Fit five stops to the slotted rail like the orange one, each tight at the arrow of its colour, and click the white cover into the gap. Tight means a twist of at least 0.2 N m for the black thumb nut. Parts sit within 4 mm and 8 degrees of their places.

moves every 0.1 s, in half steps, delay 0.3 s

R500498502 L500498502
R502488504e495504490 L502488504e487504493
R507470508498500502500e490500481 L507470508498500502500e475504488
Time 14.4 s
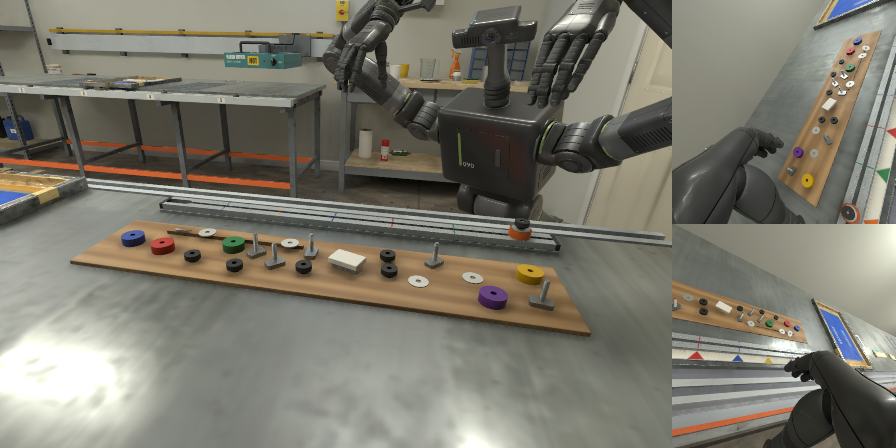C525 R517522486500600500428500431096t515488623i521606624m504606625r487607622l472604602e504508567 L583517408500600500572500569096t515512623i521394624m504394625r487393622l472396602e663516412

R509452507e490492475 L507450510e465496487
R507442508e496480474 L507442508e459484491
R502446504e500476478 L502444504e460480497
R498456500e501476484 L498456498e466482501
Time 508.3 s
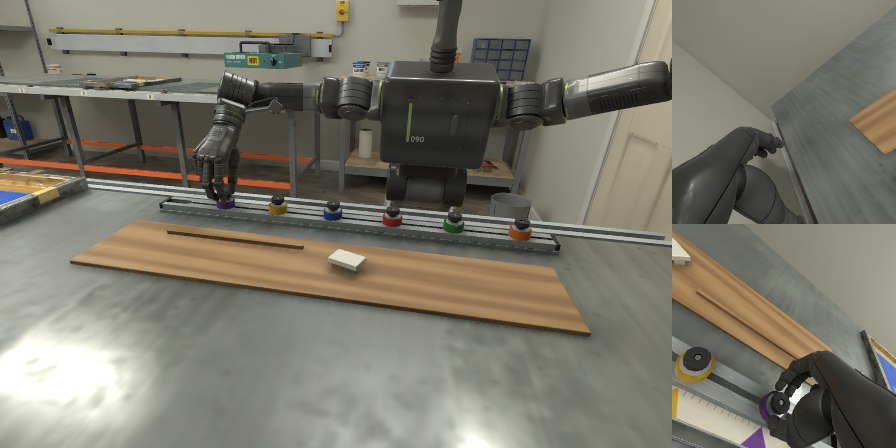C525 R441573444500600500484500401030t515524624i524569626m506570625r490540566l478539560e432536545 L640501396500600500520500598096t515512623i521394624m504394625r487393622l472396602e682509459

R502498502500500500500
hold
hold
R500498502500504500500t500504500i500494500m500495500
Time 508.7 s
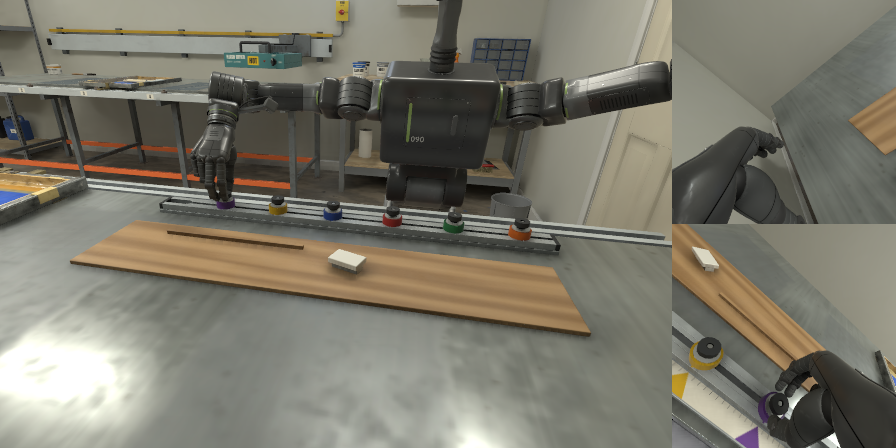C525 R441573444500600500490500401030t515524624i524569626m506570625r490540566l478539560e432536545 L640501396500600500520500598096t515512623i521394624m504394625r487393622l472396602e682509459

R500498502500508500500
R500498502500510500500t500504500i500494500m500495500
R500498500500510500500t500504500i500494500m500495500
R502498500500514500500t500499500i500499500m500495500
R502498502500522500500m500495500
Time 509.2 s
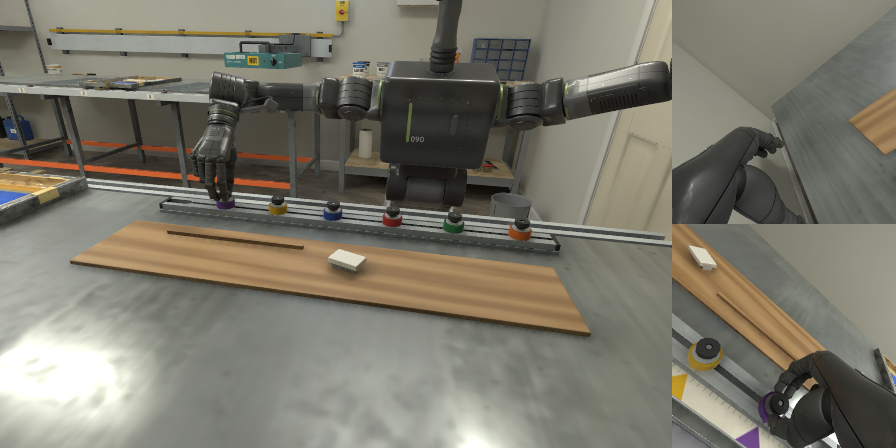C525 R441573444500600500486500401022t515527624i524565626m506565625r490540566l478539560e432536545 L640501396500600500520500598096t515512623i521394624m504394625r487393622l472396602e682509459

R502498502500550500500t500505499i499496499m500499499
R500498502500580500500t501512497i499493498m500498498r500500498l501500498
R502498502500598500500r500500497
R500498500500604500500t503512497i499493498m500496498l501500497e496444424 Le498500500
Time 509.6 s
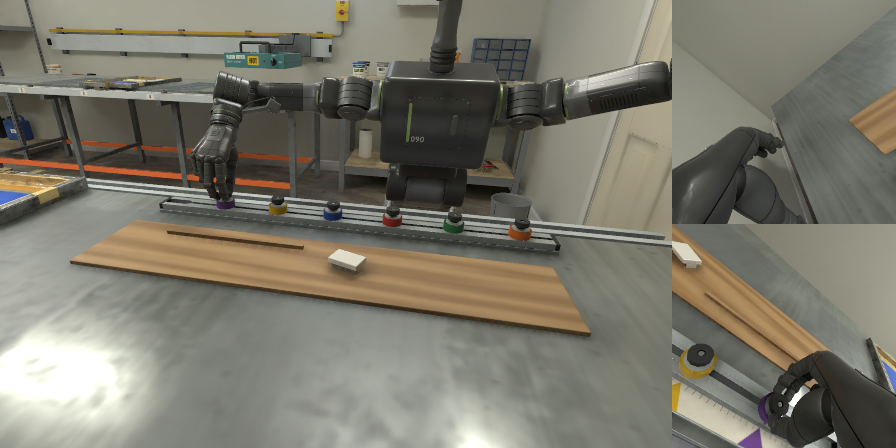C525 R441573444500600500473500404021t515526625i524563626m506562626r490540566l478539560e431535543 L640501396500600500520500598096t515512623i521394624m504394625r487393622l472396602e682509459

R500498500500606500500t503512497i499492498m500495498r500500497
R498496500502606502500t504513497m500494498r500500497l501500498
R500498502502606502500t504515496i498491497m500493497l501500498
R500496502502606502500m500494498r500500497l500500498
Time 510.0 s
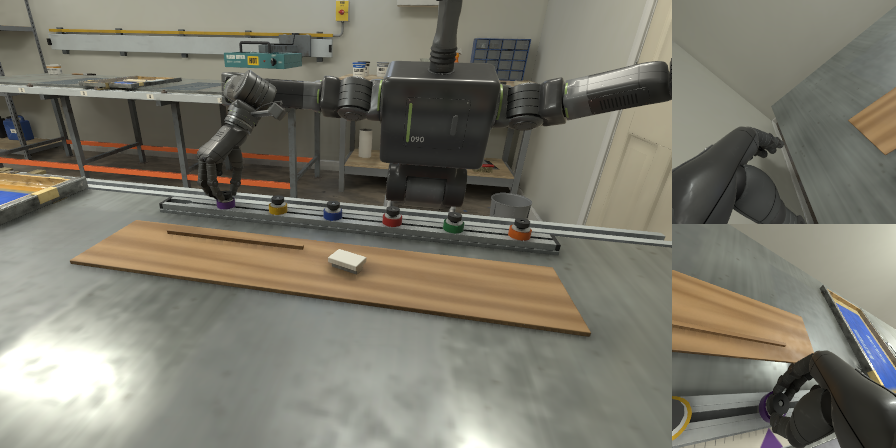C525 R441574444501600499418501442019t513528624i524562626m506563625r490540563l479539557e431526530 L640501396500600500520500598096t515512623i521394624m504394625r487393622l472396602e682509459

R500496502500606500500t505515496l500500498e527464406
R500496500500606500500r500501497l500500498
R500496500502606500500
R500498500502608500500r500501498l500501498e531480433
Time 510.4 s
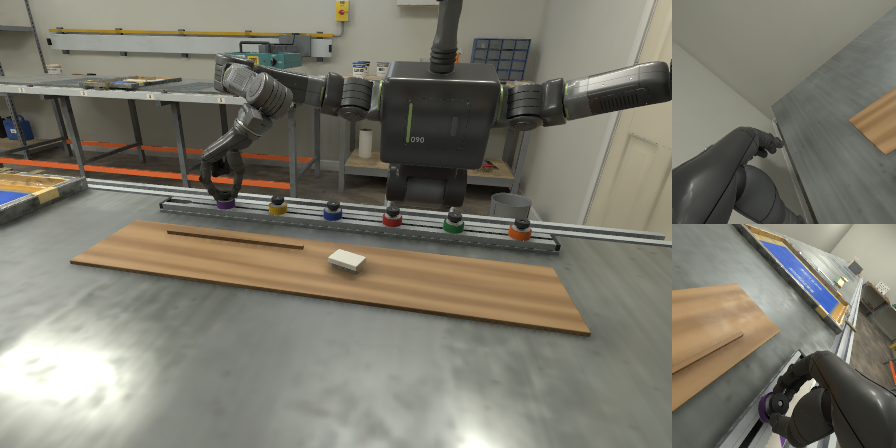C525 R441574444500600499401500512018t513528624i524561626m506562625r490540560l479539554e435517511 L640501396500600500520500598096t515512623i521394624m504394625r487393622l472396602e682509459

R500498500500606500500e532468445
R498496500500606500500e529472456
R498496500500608498500t505515496r500501499l500501499e523484464
R498496502500604498500
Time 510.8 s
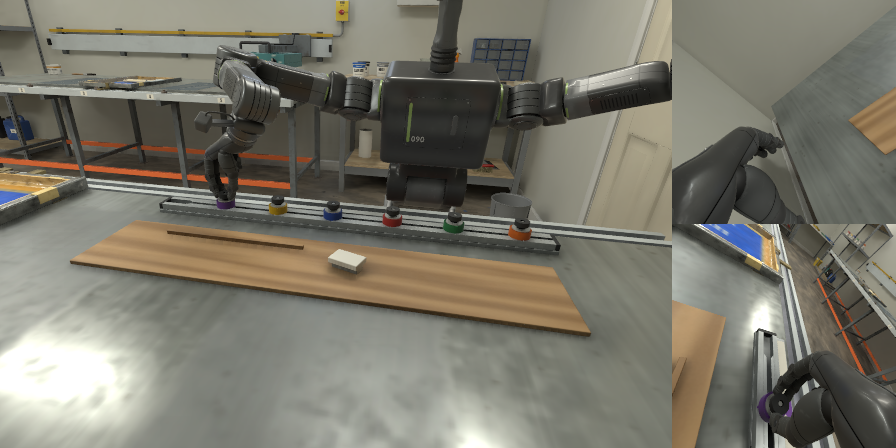C525 R441574444500600500435500576018t514528624i524561626m506562625r490541557l479540552e440513498 L640501396500600500520500598096t515512623i521394624m504394625r487393622l472396602e682509459

R498496500500570498500
Rt506515496r499502499l500501500
R498496500498506500500
hold
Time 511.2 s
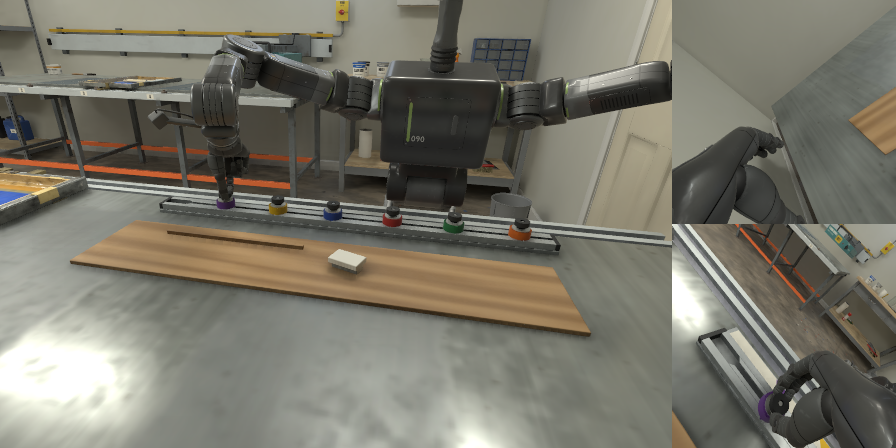C525 R441573444500600500500500600018t514528624i524562626m506562625r490542556l478541551e443512493 L640502396500600500519500598096t515512623i521394624m504394625r487393622l472396602e682509459

hold
R498496500498496500500t504513497i499492498
R498496500498492500500t502505499i499497499m500498499
R500496500500490498500t500499500i500501500m500501500
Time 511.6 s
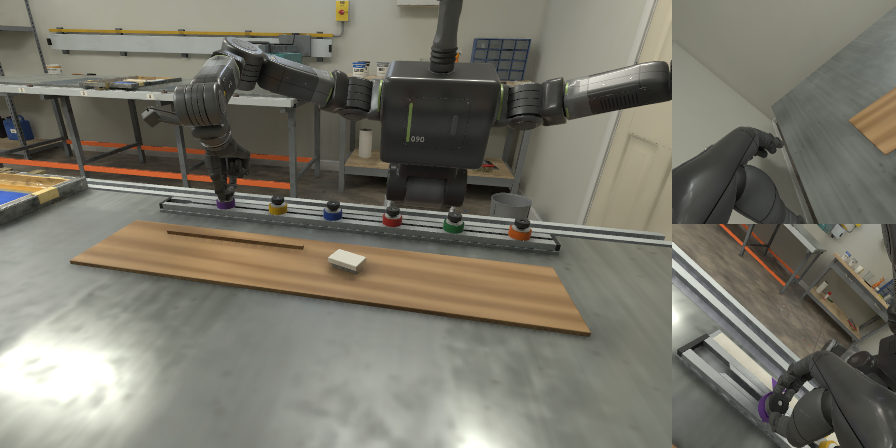C525 R441573444500600500506500600018t515528624i524562626m506562625r490543556l478542551e443512493 L640501396500600500520500598096t515512623i521394624m504394625r487393622l472396602e682509459

R500498500500484498500m500501500
R500498502500452500500t500498500i500501500m500502500e502488504
R500498502498418500500t500498500i500502500m500502500
R500496502498398500500t500495500i500505500m500505500
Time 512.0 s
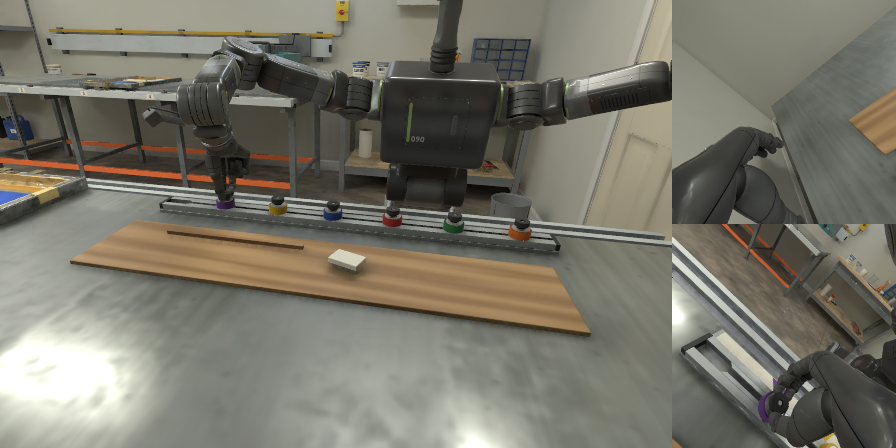C525 R441573444500600500501500600021t515527624i524564626m506563625r490543556l478542551e443512493 L640501396500600500520500598096t515512623i521394624m504394625r487393622l472396602e682509459

R500498502500392500500t500497500i499506499m500505500r500499502l500500503e489486535
R500498500500392500500t500499500i499504499r500498506l501498505
R502498502500394500500r500498504l501497506
R502498502500394500500i500499500r500498506l501499503
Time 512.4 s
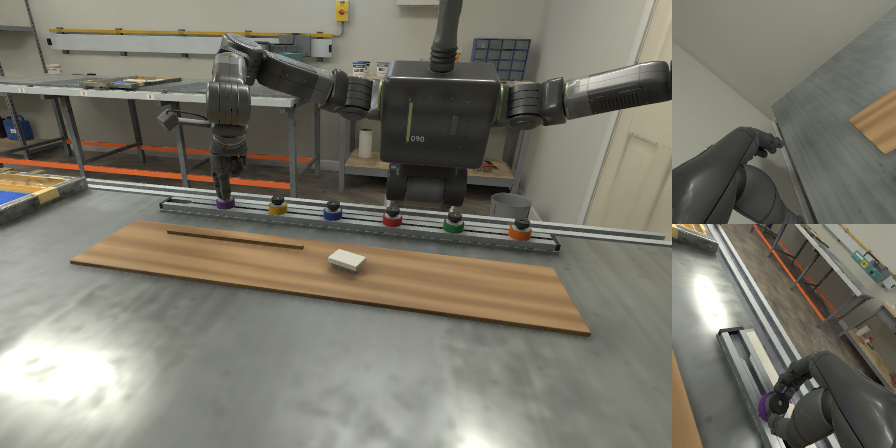C525 R441573444500600499446501584028t515524624i524568626m506567625r490543556l478542551e441509498 L640501396500600500520500598096t515512623i521394624m504394625r487393622l472396602e682509459

R500498502500392500500r500499505l500500502e466536581
R500498502500392500500l500500502e465558589
R502498502500394500500l501499503e465576599
R500498504498394502500r500500501l501499502
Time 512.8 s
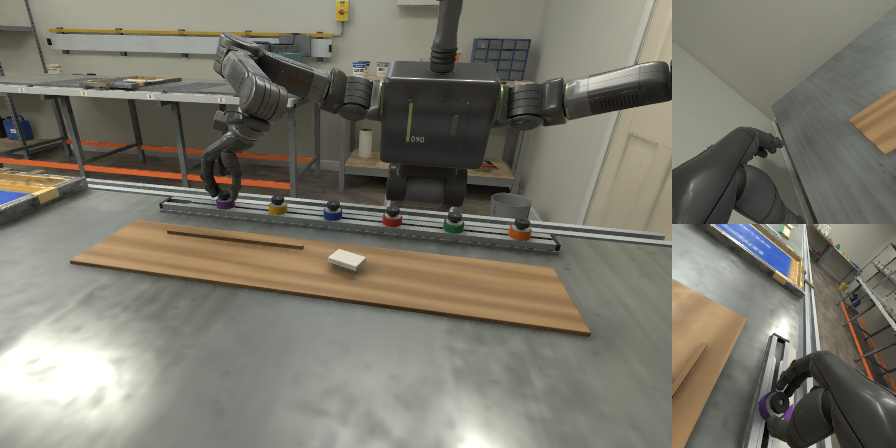C525 R441573444501600500403501524030t515524624i523570625m506569626r490541562l478540557e436512512 L640501396499600500520500598096t515512623i521394624m504394625r487393622l472396602e682509459

R498500504498394502500
R500498502498394500500
R500498502500392500500
R500498502500396500500
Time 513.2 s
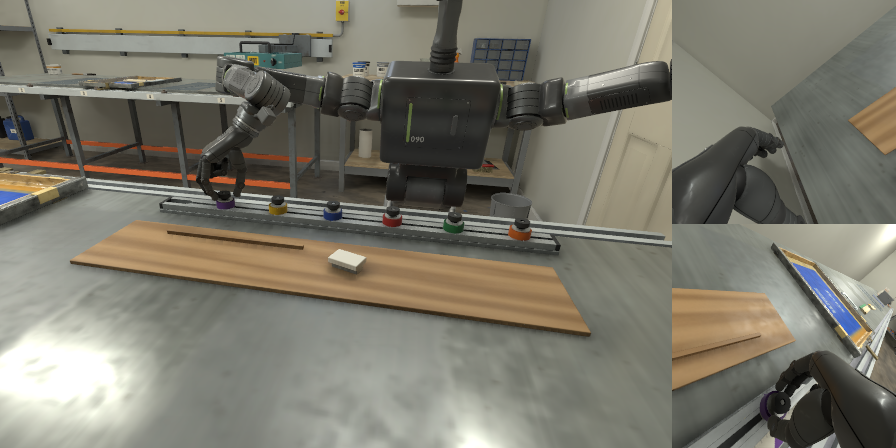C525 R441573444500600500413500451030t515524624i523569625m506569626r490540566l479539559e431527532 L640501396500600500520500598096t515512623i521394624m504394625r487393622l472396602e682509459

R500498502498402498500
R498496500498434498500
hold
R502498502500494498500
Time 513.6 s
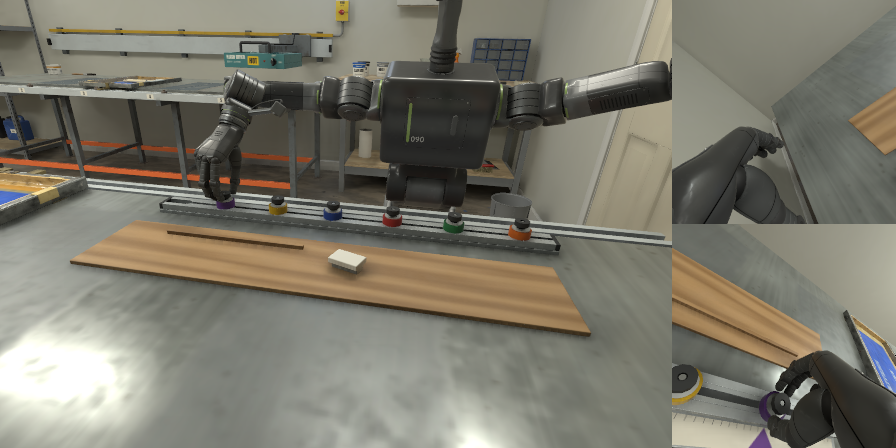C525 R441573444499600501469500405030t515524624i523569625m506569626r490540566l479539559e431536544 L640501396500600500520500598096t515512623i521394624m504394625r487393622l472396602e682509459

hold
hold
R498498502500504500500t500504500i500496500m500495500
R496498500500508500500t500505500i500495500
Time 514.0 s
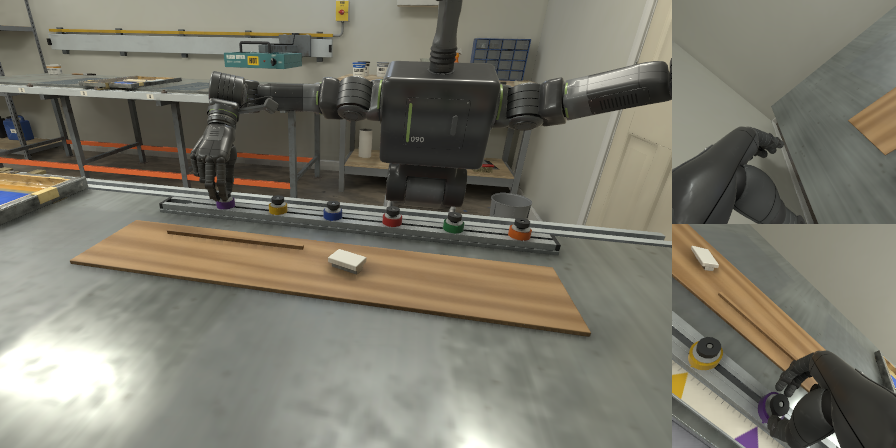C525 R441573444500600500490500401030t515524624i523569625m506569626r490540566l479539559e432537545 L640501396500600500520500598096t515512623i521394624m504394625r487393622l472396602e682509459

R498498500500510500500i500495500m500494500
R500498502500510500500t500504500i500495500m500494500
R502498502500510500500t500499500i500495500m500494500
R500498502500510500500i500497500m500499499
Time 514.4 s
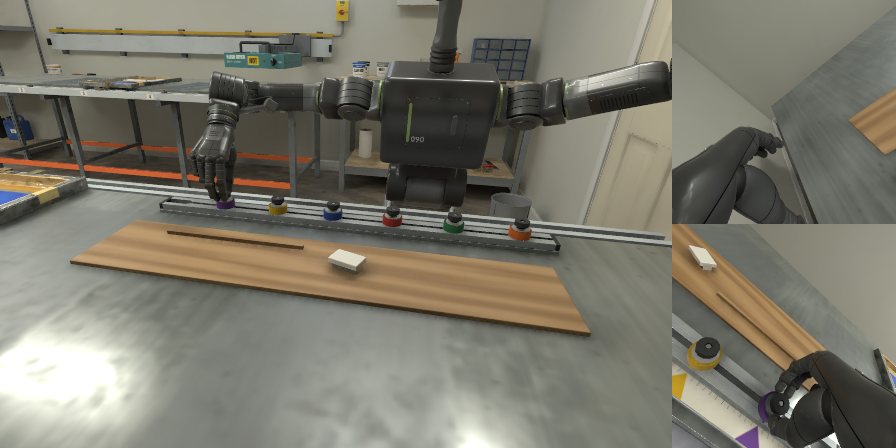C525 R441573444500600500486500401023t515527624i523565625m506565626r490540566l479539559e432536545 L640501396500600500520500598096t515512623i521394624m504394625r487393622l472396602e682509459

Rt501512497i499496498m500495497r500500499l500500499
Rt502524493i499493497m499491496r500500497l500500497
Rt503527491i498490496m499489495l501500497
Rt502520494i499492498m499490496r500500497
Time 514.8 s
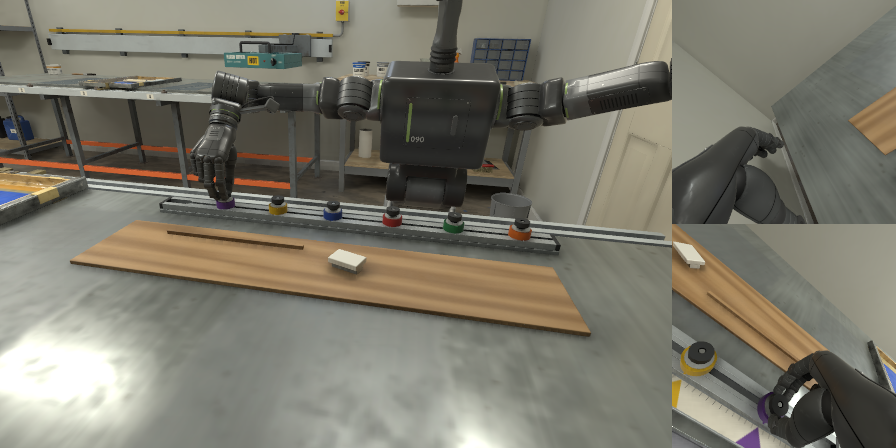C525 R441573444500600500480500402022t515525625i524562626m506563626r490540566l479539559e432536545 L640501396500600500520500598096t515512623i521394624m504394625r487393622l472396602e682509459

Rr500500497l501501498
R502498500500510500500t501519494i499491497l501501498
R502498500500524500500r500500497l500500498
R502498500500534500500r500501497l500500498
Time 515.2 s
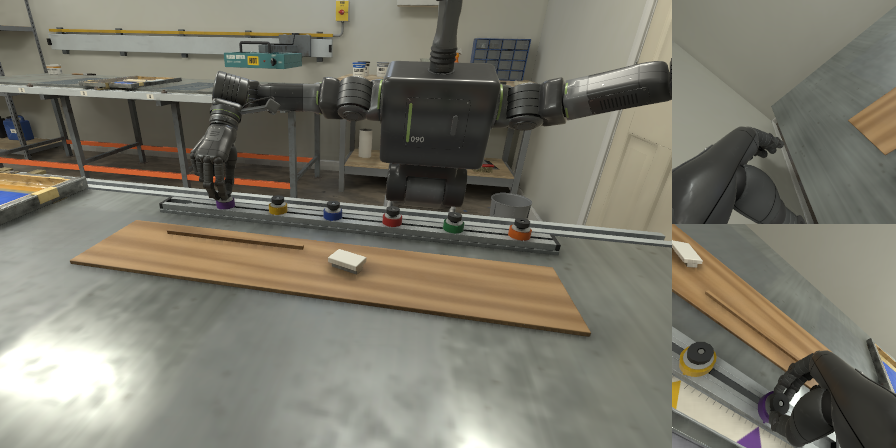C525 R441573444500600500480500402018t515529624i524562625m506563625r490540563l479539556e432536545 L640501396500600500520500598096t515512623i521394624m504394625r487393622l472396602e682509459

R502498502500538500500
R502498502500552500500r500501497l500501498
R502498500500576500500t503520494l500501498
R502498500500592500500t503521493m500489495r500501498e497450430
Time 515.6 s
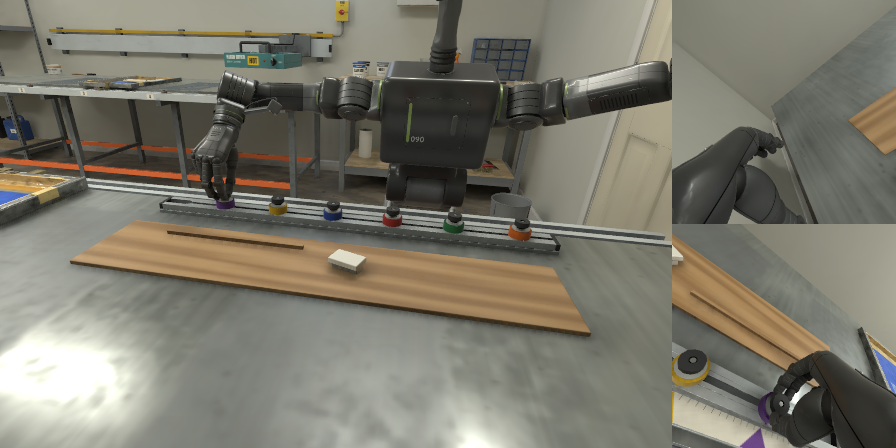C525 R441573444500600500463500407018t514529624i524561625m506563625r490540559l479540554e431535543 L640501396500600500520500598096t515512623i521394624m504394625r487393622l472396602e682509459

R502498500500598500500t504524492i498490497m500487495l500501499 Le500500500
R502498502500600500500t504527490i498489496m500486494r500501499l500501499e509438407
R500498500502600500500t504528490i498488496r499502499
R500496500502600500500m499485494
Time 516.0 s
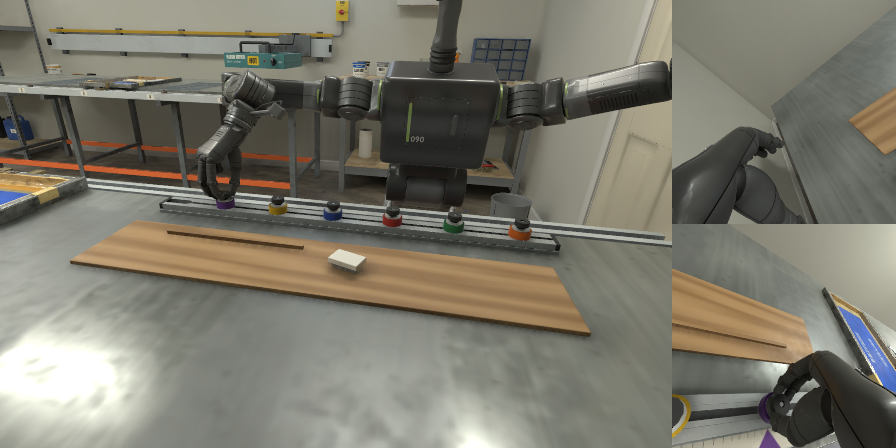C525 R441573444501600500421500439018t514529624i524561625m506563625r490541557l478541552e431527531 L640501396500600500520500598096t515512623i521394624m504394625r487393622l472396602e682509459

R500498502502600500500t505528489i498489496e525462408
R500498502502600500500
R500498502502600500500
R500498502500592500500e523488440
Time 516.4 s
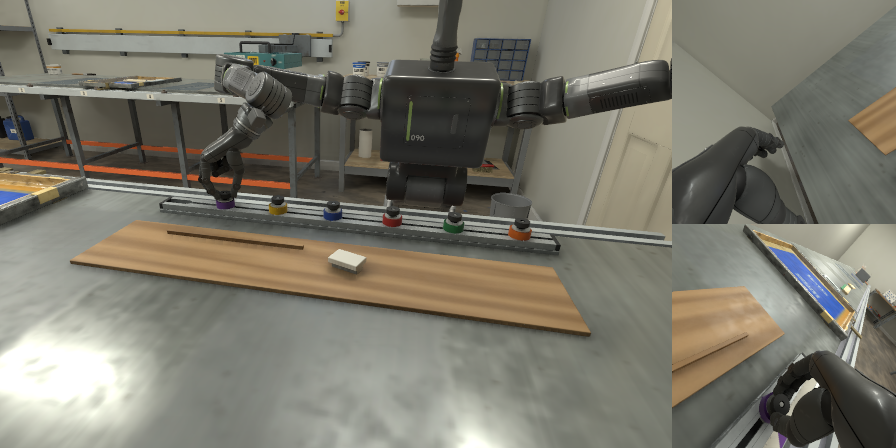C525 R441573443500600499400500505017t513529624i524560625m507563626r490543556l478542551e434517512 L640501396500600500520500598096t515512623i521394624m504394625r487393622l472396602e682509459

R502498502500582498500t508527490m499484493e522484452
R502498502500574498500t508524491i498491496m499485493e523478460
R502498502500570498500t507520493i498492497m499487494e521478466
R500498500500568500500t507523492i498491497m499485494
